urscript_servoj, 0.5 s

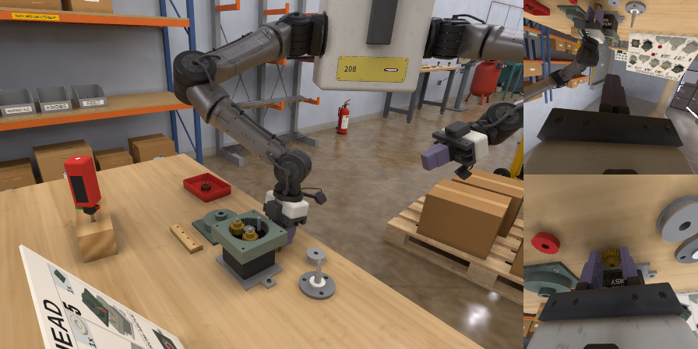R joints 69 48 -109 104 56 -66 120, 453 -278 31, 11 -13 -99, 77 64 0, 30. L joints 84 45 -114 121 22 -6 51, 442 38 230, 23 -88 -43, 97 25 0, 0. Torso joints 477. Base. Camera 1073 -327 467, -91 0 -41, -1 100 2
servoj([1.2110, 0.8456, -1.9072, 1.8209, 0.9705, -1.1452, 2.0886]) # right
rq_move(174) # right
servoj([1.4683, 0.7865, -1.9890, 2.1052, 0.3815, -0.0985, 0.8897]) # left
rq_move(255) # left
set_torso([0.477])
set_base([0.000, 0.000, 0.0000])

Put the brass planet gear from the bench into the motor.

servoj([1.2169, 0.8494, -1.9060, 1.8287, 0.9739, -1.1501, 2.0841]) # right
rq_move(255) # right
rq_move(254) # left
set_base([0.000, 0.000, 0.0001])
